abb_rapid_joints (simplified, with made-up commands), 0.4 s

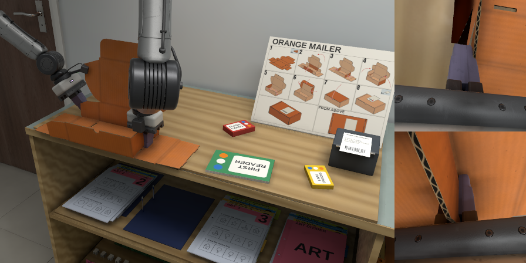R joints -28 13 -33 102 -7 -70 36, 139 -120 825, 4 0 -100, 1 -100 0, 3. L joints 18 51 -89 100 37 -17 -29, 224 184 852, 11 -57 -81, -99 -1 -13, 0. Torso joints 606. Base. Camera -733 -674 1404, 81 36 -47, 41 -91 2
T_ROB_R: MoveAbsJ [-28.0,12.7,-32.6,102.5,-6.9,-70.5,35.9], v10, fine, tool0;
T_ROB_R: g_MoveTo 2.6;
T_ROB_L: MoveAbsJ [18.2,51.0,-88.6,99.6,36.7,-16.5,-28.8], v10, fine, tool0;
T_ROB_L: g_MoveTo 0.0;
Set_torso [605.9];
Set_base [0.0,0.0,0.0];

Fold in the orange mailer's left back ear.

T_ROB_R: MoveAbsJ [-28.2,12.8,-32.6,102.5,-7.2,-69.8,36.1], v10, fine, tool0;
T_ROB_R: g_MoveTo 0.0;
T_ROB_L: MoveAbsJ [-11.7,45.3,-60.3,103.6,0.1,-22.1,-23.0], v300, fine, tool0;
T_ROB_L: g_MoveTo 0.4;
Set_base [0.1,-0.1,0.0];
